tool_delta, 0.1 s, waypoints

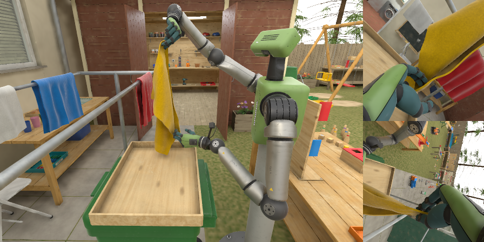R -77 -14 930, -61 66 -43, 66 13 -74, 0, tips 16 35 126, 25 49 125, 4 52 126, -10 43 56, -22 42 50. L -4 422 948, -37 -1 93, 93 1 37, 43, tips 15 -18 124, 24 -76 125, 6 -76 125, -10 -40 66, -21 -39 60. Camera 1473, 0 36 93, 100 1 0

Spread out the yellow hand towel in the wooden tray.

R500500499500500500499t501526491i496489496m501490495r500500500l500500500 L500500500500500500501t500500500i500500500m500500500r500500499l500500500
